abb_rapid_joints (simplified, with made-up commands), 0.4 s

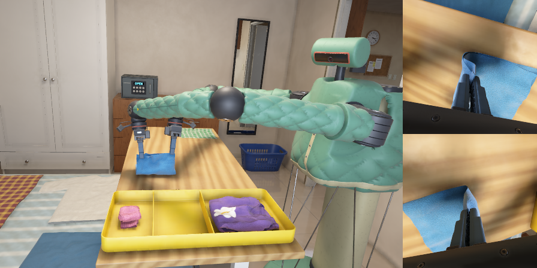R joints 89 42 -90 107 -89 71 -120, 775 -87 106, 9 29 -95, -9 96 28, 3. L joints 99 3 -111 61 103 -93 -122, 912 -82 88, -11 29 -95, 3 -96 -29, 5. Torso joints 622. Base. Camera 862 1107 546, -17 -95 -28, -98 16 7
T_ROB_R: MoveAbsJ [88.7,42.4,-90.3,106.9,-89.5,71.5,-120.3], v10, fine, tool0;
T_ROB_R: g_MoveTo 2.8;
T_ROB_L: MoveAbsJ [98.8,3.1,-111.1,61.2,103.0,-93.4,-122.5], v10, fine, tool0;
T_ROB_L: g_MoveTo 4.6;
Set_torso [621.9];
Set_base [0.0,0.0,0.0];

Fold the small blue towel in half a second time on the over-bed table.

T_ROB_R: MoveAbsJ [85.8,46.1,-89.0,107.1,-87.8,68.1,-125.6], v100, fine, tool0;
T_ROB_R: g_MoveTo 4.2;
T_ROB_L: MoveAbsJ [97.5,-1.0,-112.2,56.7,102.0,-96.2,-122.4], v80, fine, tool0;
T_ROB_L: g_MoveTo 0.0;
